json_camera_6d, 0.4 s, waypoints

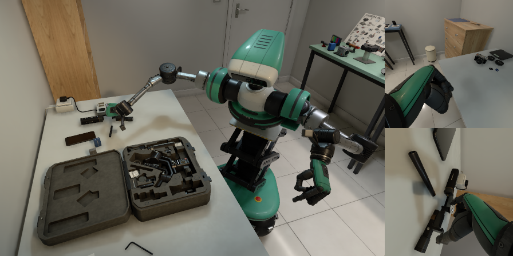R -442 -78 1508, 2 6 100, -100 -1 2, 63, tips 16 -6 124, 15 100 126, 6 44 74, -10 40 66, -22 40 60. L 321 219 795, -61 72 33, -25 -57 78, 0, tips 21 -44 80, 17 -48 124, 6 -44 74, -10 -41 66, -22 -39 59. Base. Camera 1615, 2 -81 -58
{"right": {"position": [-0.442, -0.078, 1.508], "rotation": [-0.015, 0.998, -0.057, -1.000, -0.013, 0.021], "gripper": 0.063, "thumb": [0.016, -0.006, 0.124], "index": [0.015, 0.100, 0.126], "middle": [0.006, 0.044, 0.074], "ring": [-0.010, 0.040, 0.066], "little": [-0.022, 0.040, 0.060]}, "left": {"position": [0.321, 0.219, 0.795], "rotation": [-0.749, -0.399, -0.529, -0.248, -0.572, 0.782], "gripper": 0.000, "thumb": [0.021, -0.044, 0.080], "index": [0.017, -0.048, 0.124], "middle": [0.006, -0.044, 0.074], "ring": [-0.010, -0.041, 0.066], "little": [-0.022, -0.039, 0.059]}, "base": [0.000, 0.000, 0.000]}

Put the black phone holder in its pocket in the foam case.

{"right": {"position": [-0.440, -0.071, 1.519], "rotation": [0.006, 0.998, -0.056, -1.000, 0.005, -0.005], "gripper": 0.058, "thumb": [0.016, -0.002, 0.125], "index": [0.015, 0.097, 0.126], "middle": [0.006, 0.044, 0.074], "ring": [-0.010, 0.040, 0.066], "little": [-0.022, 0.040, 0.059]}, "left": {"position": [0.321, 0.219, 0.795], "rotation": [-0.749, -0.399, -0.529, -0.248, -0.572, 0.782], "gripper": 0.000, "thumb": [0.021, -0.044, 0.080], "index": [0.017, -0.048, 0.124], "middle": [0.006, -0.044, 0.074], "ring": [-0.010, -0.041, 0.067], "little": [-0.022, -0.039, 0.059]}, "base": [0.000, 0.000, 0.000]}
